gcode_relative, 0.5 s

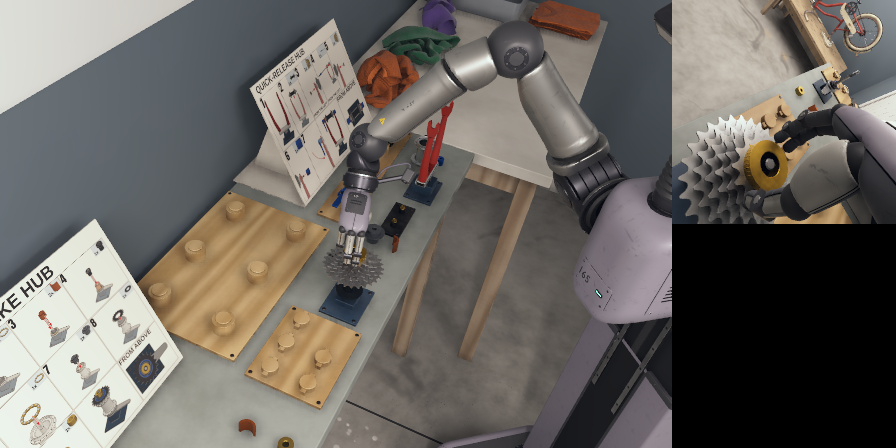R 464 -229 965, 1 0 -100, 44 90 0, 50, tips 13 8 105, 20 70 105, 6 71 106, -8 34 55. Base. Camera 821 613 1816, -26 -71 -66, -96 27 10

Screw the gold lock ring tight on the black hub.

G91 G1 X0.4 Y-0.8 Z-0.6 A-0.1 B-0.2 C58.2 S49.7
